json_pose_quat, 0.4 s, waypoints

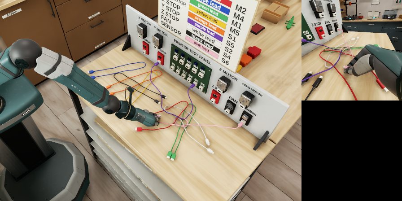R 539 519 13, -2 69 -73, 100 4 0, 3, tips 18 30 126, 17 52 126, 6 44 65. Base. Camera 1023 33 1009, -45 42 -78, 69 73 -1
{"arm": {"position": [0.539, 0.519, 0.013], "rotation": [0.266, -0.645, -0.669, -0.258], "gripper": 0.003, "thumb": [0.018, 0.030, 0.126], "index": [0.017, 0.052, 0.126], "middle": [0.006, 0.044, 0.065]}, "base": [0.000, 0.000, 0.000]}

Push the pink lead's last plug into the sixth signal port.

{"arm": {"position": [0.542, 0.519, 0.005], "rotation": [0.181, -0.600, -0.767, -0.138], "gripper": 0.000, "thumb": [0.014, 0.044, 0.123], "index": [0.019, 0.042, 0.123], "middle": [0.006, 0.044, 0.067]}}
